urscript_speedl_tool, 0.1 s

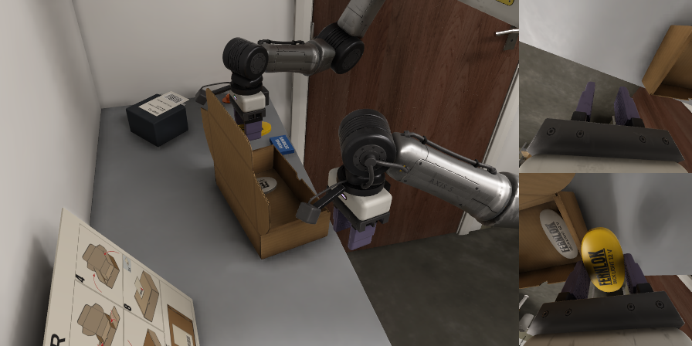R -35 577 896, 0 100 0, -38 0 93, 54. L 143 534 517, 0 100 -1, -42 1 91, 34. Base. Camera 686, -1 62 78, 100 1 0

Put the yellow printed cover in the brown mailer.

speedl(in_tool([0.045, -0.221, 0.001, 0.01, 0.03, -0.16]), a=5) # right
rq_move(135) # right
speedl(in_tool([0.000, 0.000, 0.000, 0.00, 0.00, 0.00]), a=5) # left
rq_move(164) # left
set_base([0.000, 0.000, 0.00])
